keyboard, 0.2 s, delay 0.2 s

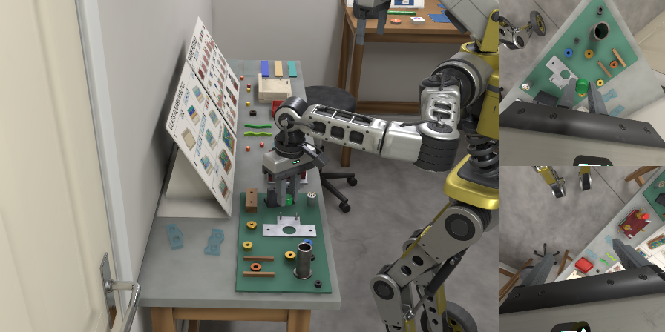R 349 525 1572, 0 100 0, -62 0 -78, 110. L 94 734 1061, 0 100 0, -84 0 -55, 23. Camera 889, 1 52 85, 100 -1 0

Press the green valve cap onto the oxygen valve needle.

L> d7 f1 w45 x23
